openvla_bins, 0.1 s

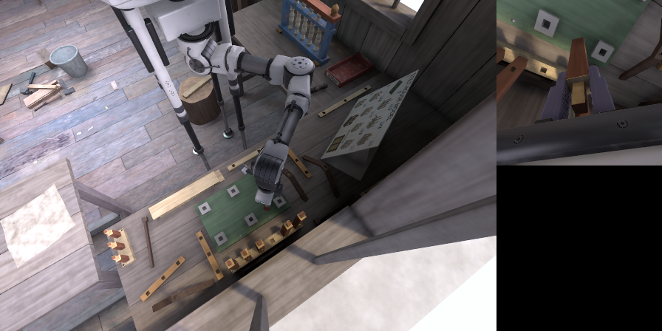R 66 105 775, 7 43 90, 33 -86 38, 23. Base. Camera 956, -6 -43 -90

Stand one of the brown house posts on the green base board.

125 111 135 127 118 106 1 128 128 128
